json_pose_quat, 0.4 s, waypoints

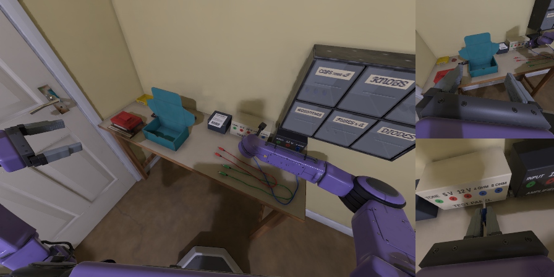R 636 -199 847, 72 -30 -63, -39 -92 0, 13. L 388 432 1097, 81 -49 -32, -58 -77 -28, 94. Base. Camera 130 5 1387, 69 4 -73, 6 -100 0
{"right": {"position": [0.636, -0.199, 0.847], "rotation": [0.085, 0.884, -0.180, 0.423], "gripper": 0.013}, "left": {"position": [0.388, 0.432, 1.097], "rotation": [0.073, 0.742, -0.334, 0.577], "gripper": 0.094}, "base": [0.000, 0.000, 0.000]}

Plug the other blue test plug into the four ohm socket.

{"right": {"position": [0.654, -0.208, 0.847], "rotation": [0.085, 0.884, -0.182, 0.423], "gripper": 0.000}, "left": {"position": [0.389, 0.432, 1.097]}}
